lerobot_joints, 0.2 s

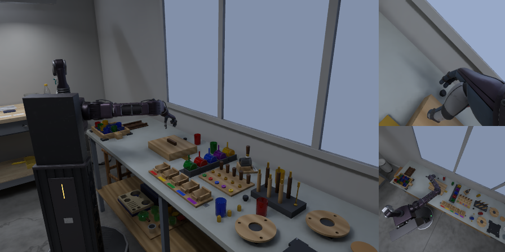R joints 81 86 -91 89 55 -62 69, 445 -554 120, 0 0 -100, 59 -81 0, 58, tips 13 4 104, 20 75 105, 5 75 105, -8 34 55, -18 33 50. Torso joints 641. Base. Camera -1444 -608 732, 95 -4 -31, -5 -100 -2
{"j1.pos": 81.3, "j2.pos": 86.1, "j3.pos": -91.3, "j4.pos": 89.4, "j5.pos": 54.8, "j6.pos": -62.5, "j7.pos": 68.6, "grip.pos": 72, "thumb_x.pos": 12.8, "thumb_y.pos": 4.0, "thumb_z.pos": 104.3, "index_x.pos": 20.1, "index_y.pos": 74.8, "index_z.pos": 105.3, "middle_x.pos": 5.2, "middle_y.pos": 74.9, "middle_z.pos": 105.4, "ring_x.pos": -8.0, "ring_y.pos": 33.9, "ring_z.pos": 55.4, "little_x.pos": -18.1, "little_y.pos": 32.7, "little_z.pos": 49.7, "t1.pos": 641.3, "forward.pos": 0.0, "left.pos": 0.0, "turn_left.pos": 0.0}

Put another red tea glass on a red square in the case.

{"j1.pos": 80.1, "j2.pos": 87.7, "j3.pos": -90.3, "j4.pos": 80.8, "j5.pos": 57.5, "j6.pos": -59.3, "j7.pos": 63.8, "grip.pos": 72, "thumb_x.pos": 13.0, "thumb_y.pos": 4.3, "thumb_z.pos": 104.4, "index_x.pos": 20.2, "index_y.pos": 74.7, "index_z.pos": 105.3, "middle_x.pos": 5.1, "middle_y.pos": 75.1, "middle_z.pos": 105.5, "ring_x.pos": -8.8, "ring_y.pos": 33.9, "ring_z.pos": 55.5, "little_x.pos": -18.0, "little_y.pos": 32.7, "little_z.pos": 49.7, "t1.pos": 641.3, "forward.pos": 0.0, "left.pos": 0.1, "turn_left.pos": 0.0}
